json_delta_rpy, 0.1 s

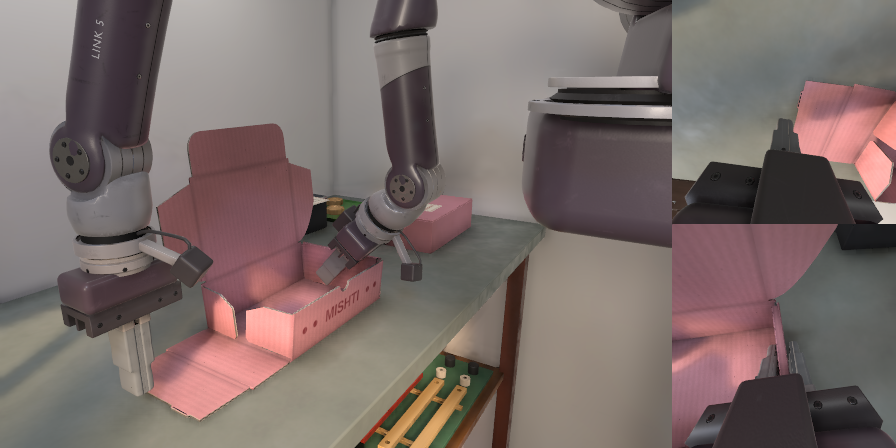R 469 -70 26, 68 -8 -73, 0 -99 11, 17. L 451 295 36, -1 -1 -100, -1 -100 1, 0. Base. Camera 43 534 318, 54 -79 -28, -83 -56 -1

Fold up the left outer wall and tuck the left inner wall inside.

{"right": {"grip": 0.14}, "left": {"position": {"x": -0.1, "y": -0.2, "z": -4.9}, "grip": 0.02}}
